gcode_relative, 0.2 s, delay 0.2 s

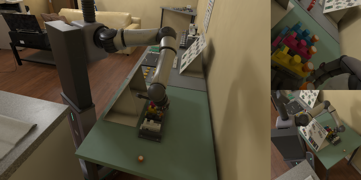R 94 -505 925, 0 1 -100, 98 18 0, 14, tips 13 25 104, 20 51 105, 6 51 106, -8 36 47. Base. Camera -425 -857 1465, 58 60 -56, 73 -69 2

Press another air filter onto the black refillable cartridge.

G91 G1 X0.2 Y-1.6 Z-4.0 A-0.4 B-0.2 C0.0 S0.0
